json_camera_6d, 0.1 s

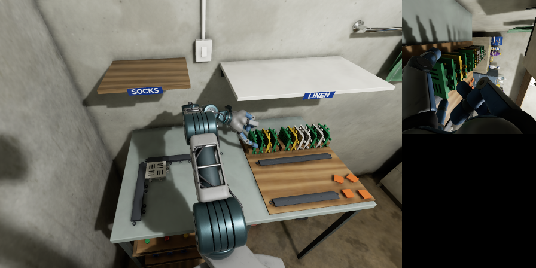R 268 -32 886, 91 22 35, 36 -2 -93, 52, tips 0 -87 158, -23 0 96, 0 -16 125, -87 0 158. Base. Camera 1541, 0 -74 -67
{"arm": {"position": [0.268, -0.032, 0.886], "rotation": [0.202, -0.974, 0.100, 0.361, -0.021, -0.932], "gripper": 0.052, "thumb": [0.000, -0.087, 0.158], "index": [-0.023, 0.000, 0.096], "middle": [0.000, -0.016, 0.125], "ring": [-0.087, 0.000, 0.158]}, "base": [0.000, 0.000, 0.000]}

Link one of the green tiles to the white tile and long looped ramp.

{"arm": {"position": [0.267, -0.032, 0.885], "rotation": [0.202, -0.974, 0.101, 0.362, -0.021, -0.932], "gripper": 0.046, "thumb": [0.000, -0.082, 0.158], "index": [-0.023, 0.000, 0.098], "middle": [0.000, -0.020, 0.121], "ring": [-0.083, 0.000, 0.158]}, "base": [0.000, 0.000, 0.000]}
